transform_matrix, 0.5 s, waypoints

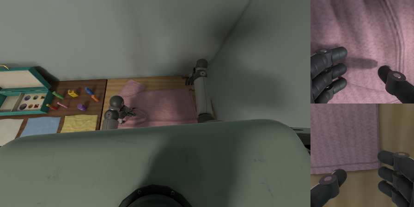R 559 -319 70, -1 0 -100, 100 -2 -1, 41, tips 0 -30 145, 23 28 146, 0 29 147, -23 28 147. L 344 200 34, -9 4 -99, -90 42 10, 40, tips 0 30 145, 23 -28 147, 0 -28 146, -23 -27 146. Base. Head -4 66. Camera 113 -5 788, 40 -3 -91, -7 -100 0
right matrix: 0.020 1.000 -0.010 0.559 1.000 -0.020 -0.002 -0.319 -0.002 -0.010 -1.000 0.070; gripper: 0.041; thumb: 0.000 -0.030 0.145; index: 0.023 0.028 0.146; middle: 0.000 0.029 0.147; ring: -0.023 0.028 0.147
left matrix: -0.422 -0.902 -0.095 0.344 -0.907 0.420 0.038 0.200 0.005 0.102 -0.995 0.034; gripper: 0.040; thumb: 0.000 0.030 0.145; index: 0.023 -0.028 0.147; middle: 0.000 -0.028 0.146; ring: -0.023 -0.027 0.146
base: 0.000 0.000 0.000
head: -0.070 1.151

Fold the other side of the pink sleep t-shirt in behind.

right matrix: 0.020 1.000 -0.009 0.560 1.000 -0.020 -0.002 -0.317 -0.002 -0.009 -1.000 0.052; gripper: 0.040; middle: 0.000 0.028 0.147
left matrix: -0.422 -0.902 -0.093 0.459 -0.906 0.421 0.038 0.154 0.005 0.100 -0.995 0.031; gripper: 0.041; index: 0.023 -0.028 0.146; middle: 0.000 -0.028 0.147; ring: -0.023 -0.028 0.146
head: -0.073 1.150
